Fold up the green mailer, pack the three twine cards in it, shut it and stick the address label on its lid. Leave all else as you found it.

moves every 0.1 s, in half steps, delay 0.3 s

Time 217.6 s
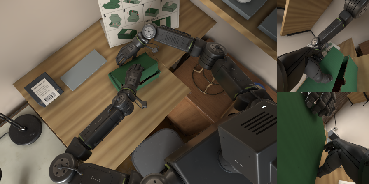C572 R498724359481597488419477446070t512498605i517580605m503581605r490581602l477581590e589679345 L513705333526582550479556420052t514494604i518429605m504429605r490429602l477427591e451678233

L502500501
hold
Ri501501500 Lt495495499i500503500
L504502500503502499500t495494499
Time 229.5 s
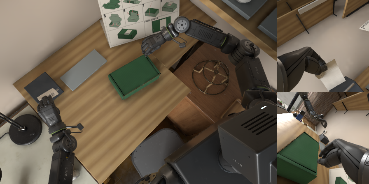C572 R522706361466593485416463461004t513531605i518548605m503548605r490548602l476550592e622677348 L423694301461547579521588458000t512465604i516458605m503457604r490461601l477460592e454670186

L619500557500508500500
L619500557500508500500
L620500555500508500500
L621500553500508500500
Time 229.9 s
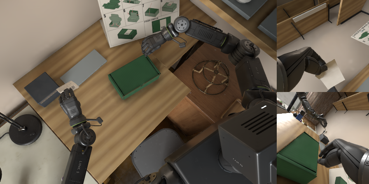C572 R522706361466593485416463461004t513531605i518548605m503548605r490548602l476550592e622677348 L443693310464547581519588457000t512465604i516458605m503457604r490461601l477460592e455678190

L620500550500508500500e523570574
L621504549500508500500e528566577
L622504547500508500500e533564580
L622506547500508500500e541564582
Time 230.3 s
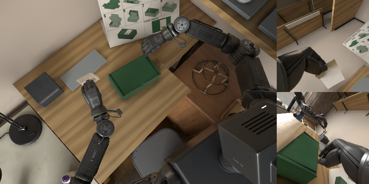C572 R522706361466593485416463461004t513531605i518548605m503548605r490548602l476550592e622677348 L467694321467547582517588456000t512465604i516458605m503457604r490461601l477460592e458694203

L622506547500510500500e549562584
L620506546500510500500e554556584
L620508546500510500500e561552583
L620508546500508500500e565546583
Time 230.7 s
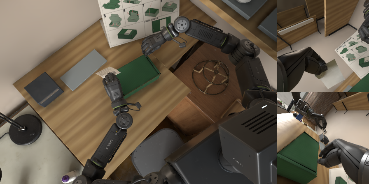C572 R522706361466593485416463461004t513531605i518548605m503548605r490548602l476550592e623677348 L485695328470547583516588456000t512465604i516458605m503457604r490461601l477460592e463702214

L615508543500508500500e566538577
L582504528
L541502512
L511500501
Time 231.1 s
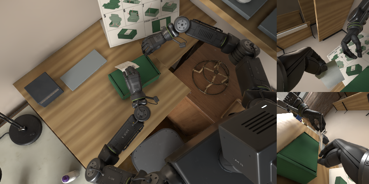C572 R523706362466593485416463461004t513531605i518548605m503548605r490548602l476550592e623677348 L506697337474547584513588455000t512465604i516458605m503457604r490461601l477460592e473712229

hold
hold
hold
hold
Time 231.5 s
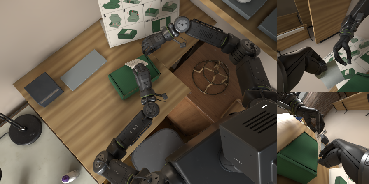C572 R523706362466593485416463461004t513531605i518548605m503548605r490548602l476550592e623677348 L514697340476547585513588455000t512465604i516458605m503457604r490461601l477460592e480715235

L499500497
L497500496
hold
hold
hold
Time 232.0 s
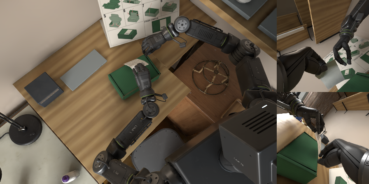C572 R523706362466593485416463461004t513531605i518548605m503548605r490548602l476550592e623677348 L514697340476547585512588455000t512465604i516458605m503457604r490461601l477460592e480715235

L500512496
L500528496t501486495m501504499
L501540494
L502542492
L508540484
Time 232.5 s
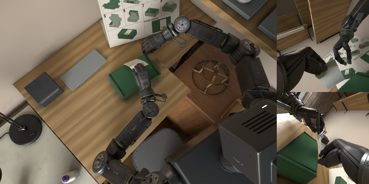C572 R523706362466593485416463461004t513531605i518548605m503548605r490548602l476550592e623677348 L514698340476547585512588455000t512465604i516458605m503457605r490461601l477460592e480716234

L515542476e507510477
L519538472
L518532473
L512520481
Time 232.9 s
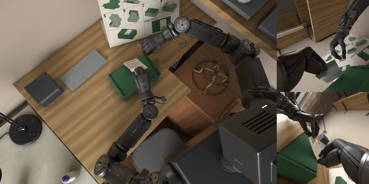C572 R523706362466593485416463461004t513531605i518548605m503548605r490548602l476550592e623677348 L514705339476547585512588455000t512466604i516458605m504457605r490461601l477460592e481717231

L505510489
hold
hold
hold
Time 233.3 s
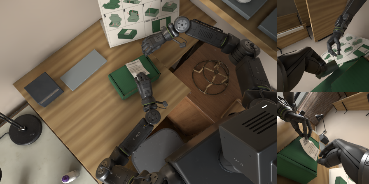C572 R523706362466593485416463461004t513531605i518548605m503548605r490548602l476550592e623677348 L517711335476547585513588455000t512466604i516458605m504457605r490461601l477460592e483719228

hold
Le482486513
Le467474526
Lt502486494m500505497e455464535
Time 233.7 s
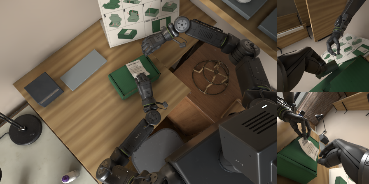C572 R523706362466593485416463461004t513531605i518548605m503548605r490548602l476550592e622677348 L517711334476547585513588455000t512466604i516458605m504457605r490461601l477460592e483719227

hold
Le480482517
hold
hold
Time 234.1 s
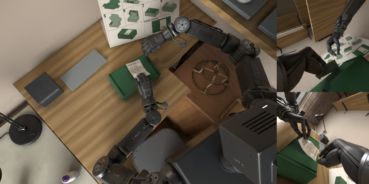C572 R523706362466593485416463461004t513531605i518548605m503548605r490548602l476550592e622677348 L517711334476547585512588455000t512466604i516458605m504457605r490461601l477460592e478714232

hold
hold
R478504486500502500500 L499500497500496500500
R457508474 L502500496500492500500
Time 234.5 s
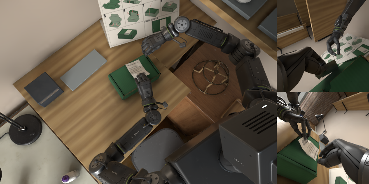C572 R523706362466593485416463461004t513531605i518548605m503548605r490548602l476550592e623677348 L517711334476547585513588455000t512466604i516458605m503457605r490461601l477460592e477713233

R444512465500504500500 L502502496500490500500
R441514461 L500502496500488500500
R445518458e459508501 L502502496500488500500
R448520460e462508501 L502500496500488500500e524518501
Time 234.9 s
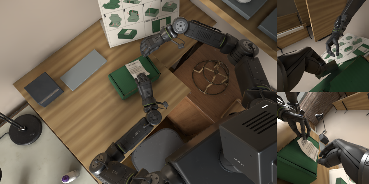C572 R518707359466593485415463462004t513531605i518548605m503548605r490548602l476550592e619678348 L517711334474547584514588455000t512466604i516458605m503457605r490461601l477460592e478715233

R465516471e473506500
Re485504499
hold
L501500498
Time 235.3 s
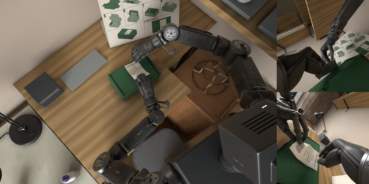C572 R510710354466593485415463463004t513531605i518548605m503548605r490548602l476550592e614679348 L517712334469547582516588456000t512466604i516458605m503457605r490461601l477460592e481716234

hold
hold
R498502495 L504500497502502501500
R493506492 L507498499502504501500
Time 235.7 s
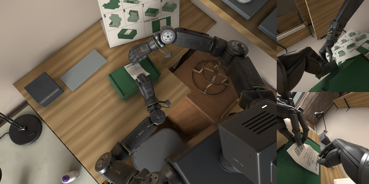C572 R507711352466593485415463463004t513531605i518548605m503548605r490548602l476550592e612679348 L517712334467547582517588456000t512466604i516458605m503457605r490461601l477460592e482717233

R490508488
R489510490
R491514491
R493516492
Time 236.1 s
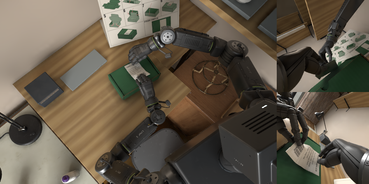C572 R507712351466593485415463463004t513531605i518548605m503548605r490548602l476550592e611680348 L518712334468547583516588456000t512466604i516458605m503457605r490461601l477460592e482717233

R496520494
R500520496
R501518498
R501514498
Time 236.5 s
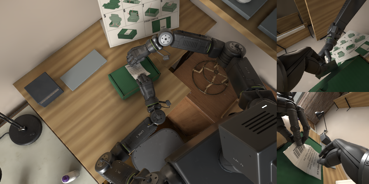C572 R505714350466593485415463463004t513531605i518548605m503548605r490548602l476550592e610682347 L518712334469547583516588456000t512466604i516458605m503457605r490461601l477460592e482717233

L501500498
Rt499496501
hold
Rt498494501
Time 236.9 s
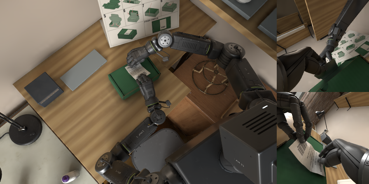C572 R505716350466593485415463463001t514534604i518548605m503548605r490548602l476550592e610682347 L518712334468546583516589456000t512466604i515458605m503458605r490461601l477460592e482717233

hold
Rt498493502
Rt498493502
Rt498492502 Lt502489496i501510496m500502499
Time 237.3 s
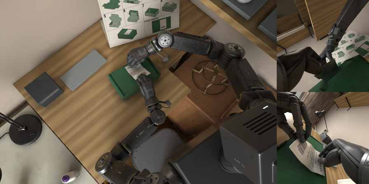C572 R505717350466593485415463463001t514534603i518548605m503548605r490548602l476550592e610682347 L518712334469546583516589456000t512466604i515458605m503458605r490461601l477460592e482717233

Rt497492502 Lt501496499i501503499m500501500
Rt497491502 Lt500501500i500499500m500499500
Li499499500m500499500r500498500l500498500
Rt497491503 Lt500502500i499498500m500498500r500497500l500497500
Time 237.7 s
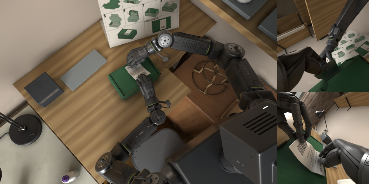C572 R505716350466593485415463463001t513534603i518548605m503548605r490548602l476550592e610682347 L518712334469546583516589456000t512466604i516458605m503458605r490461601l477460592e482717233

Rt497490503 Lt500502500i499498500m500497500r500496500l500496500
Lt501506500i499493500m500493500r500492500l500494500
Rt497490502 Lt501513500i500486501m500489500r500486501l500483500
Rt497489502 Lt502518499i501486500m500488500r499484501
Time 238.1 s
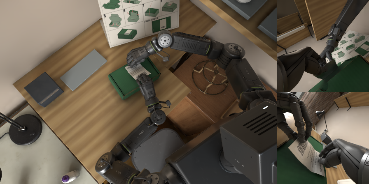C572 R505716350466593485415463463002t513533604i518548605m503548605r490548602l476550592e610682347 L518712334469546583516589456000t511468604i515456606m503457605r490459601l477458592e482717233

Lt502517499i502490500m500489501l500489500
Rt497488502 Lt501512498i502495499r499493500l500493500
Lt501507499
Lm500499500
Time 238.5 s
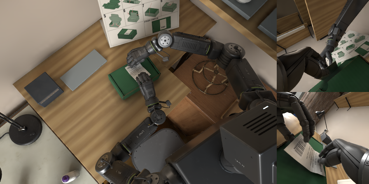C572 R505716350466593485415463463002t513533604i518548605m503548605r490548602l476550592e610682347 L518712334469546583516589456027t513483604i515443606m503444605r490443602l477442592e482717234

Rt496487502 Lt500502500
L505498491
L521488468498502499500t499499501
Rt496487502 L530478441499504497500t499495501e516518456
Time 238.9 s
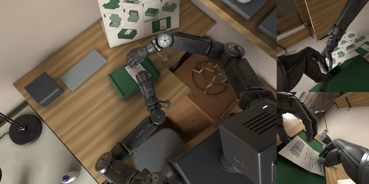C572 R505716350466593485415463463002t513533604i518548605m503548605r490548602l476550592e610682347 L518712334468546583516589457037t514489603i517439605m503440606r489439602l476437592e482717234

L502470431501508498500t499492501e491504435
R500508496t496486502 L457468435500510500500e454478423
R502494492500500500500 L419472443500510500500e421450421
R508480484 L403474448500508500500e412432421
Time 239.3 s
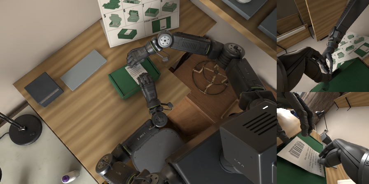C572 R505716350466593485415463463002t513532604i518548605m503548605r490548602l476550592e610682347 L522710328470547583516588456036t513488604i517439605m503440605r489439602l476437592e483719227

R523480469 L400474453502508501500e416422423
R533490454t500493501 L402468459502508501500e422412424
R532506456t503507499 L403464466502508501500e430406430
R520518470t503511499 L399462473500508500500e440402438
